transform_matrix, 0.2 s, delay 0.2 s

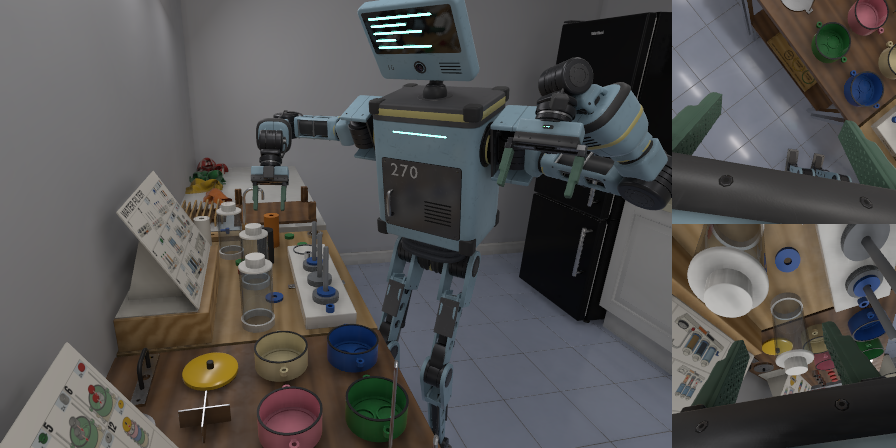R 391 -341 264, 39 31 -87, -63 78 -1, 70. L 395 392 456, 44 -1 -90, 0 -100 1, 110. Base. Camera 1253 583 654, -75 -58 -33, -62 79 1
right matrix: -0.671 -0.632 0.388 0.391 -0.551 0.775 0.310 -0.341 -0.496 -0.006 -0.868 0.264; gripper: 0.070
left matrix: 0.897 -0.003 0.441 0.395 0.001 -1.000 -0.009 0.392 0.441 0.009 -0.897 0.456; gripper: 0.110
base: 0.000 0.000 0.000

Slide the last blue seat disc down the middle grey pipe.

right matrix: -0.798 -0.383 0.466 0.426 -0.333 0.924 0.189 -0.328 -0.503 -0.005 -0.865 0.252
left matrix: 0.897 -0.004 0.441 0.395 0.001 -1.000 -0.010 0.392 0.441 0.009 -0.897 0.456
